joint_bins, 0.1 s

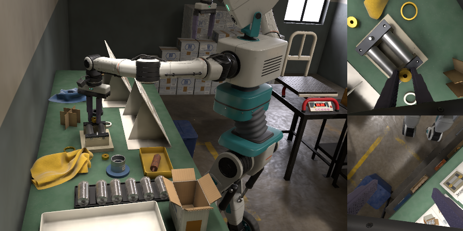R joints 143 26 -114 86 -44 97 -127, 421 -133 397, 0 0 -100, 0 100 0, 128. L joints 102 75 -112 77 -85 81 116, 443 552 89, 0 0 -100, 90 43 0, 28. Torso joints 357. Base. Camera -661 1343 769, 58 -70 -43, -74 -67 9

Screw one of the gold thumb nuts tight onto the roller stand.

128 128 128 128 128 128 128 255 126 128 131 128 127 129 85 0 128 128 128 128
